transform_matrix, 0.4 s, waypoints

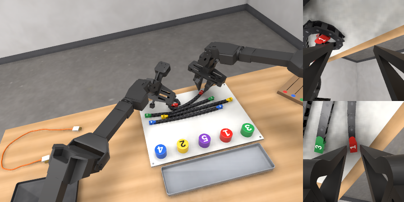R 553 -170 26, 11 6 -99, 85 50 12, 21. L 570 -5 30, 39 -42 -82, 76 64 4, 66. Camera 1 141 635, 68 -11 -72, -29 -95 -13
right matrix: -0.508 0.855 0.106 0.553 0.861 0.505 0.060 -0.170 -0.002 0.121 -0.993 0.026; gripper: 0.021
left matrix: -0.512 0.765 0.391 0.570 0.640 0.644 -0.419 -0.005 -0.572 0.036 -0.819 0.030; gripper: 0.066

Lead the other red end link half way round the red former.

right matrix: -0.506 0.857 0.101 0.553 0.862 0.503 0.059 -0.171 -0.001 0.117 -0.993 0.014; gripper: 0.017
left matrix: -0.513 0.764 0.392 0.575 0.640 0.644 -0.418 -0.010 -0.572 0.037 -0.819 0.021
